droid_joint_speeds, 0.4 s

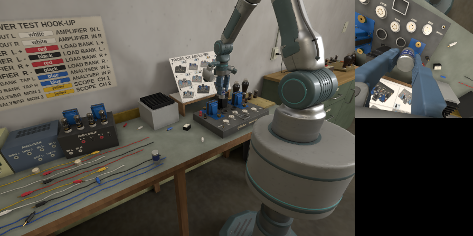R joints 24 23 118 1 38 -16, 456 -186 198, 1 1 -100, 14 99 1, 33. Torso joints 253. Base. Camera -43 697 589, 61 -62 -49, -74 -67 -7

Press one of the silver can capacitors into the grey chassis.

[0.20, 0.30, -0.02, 0.02, -0.28, -0.48, 1.00, 0.000, 0.000, 0.000, 0.000]
